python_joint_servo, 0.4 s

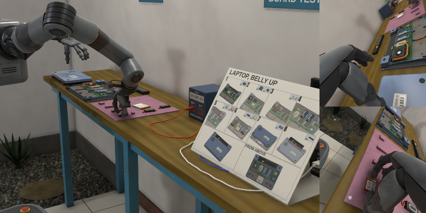R joints 32 113 -58 118 144 -45 -83, 393 -385 6, 0 0 -100, 31 95 0, 17, tips 18 23 108, 26 69 109, 6 44 75, -13 40 67. L joints 30 70 -14 91 115 -71 -53, 590 319 124, 11 -24 -97, -38 89 -26, 96, tips 17 13 122, 29 -106 123, 6 -107 125, -18 -107 121. Torso joints 568. Base. Camera -518 -1682 490, 63 73 -27, 76 -65 0
right.servo_j([0.566, 1.973, -1.007, 2.051, 2.518, -0.791, -1.447])
right.gripper.move(0.017)
right.move_thumb(0.018, 0.023, 0.108)
right.move_index(0.026, 0.069, 0.109)
right.move_middle(0.006, 0.044, 0.075)
right.move_ring(-0.013, 0.040, 0.067)
left.servo_j([0.524, 1.230, -0.251, 1.592, 2.013, -1.245, -0.927])
left.gripper.move(0.096)
left.move_thumb(0.017, 0.013, 0.122)
left.move_index(0.029, -0.106, 0.123)
left.move_middle(0.006, -0.107, 0.125)
left.move_ring(-0.018, -0.107, 0.121)
torso.move(0.568)
base.move(0.000, 0.000, 0.000)

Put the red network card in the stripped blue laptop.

right.servo_j([0.566, 1.973, -1.007, 2.051, 2.518, -0.792, -1.448])
right.gripper.move(0.011)
right.move_thumb(0.018, 0.025, 0.108)
right.move_index(0.026, 0.063, 0.109)
right.move_middle(0.006, 0.044, 0.074)
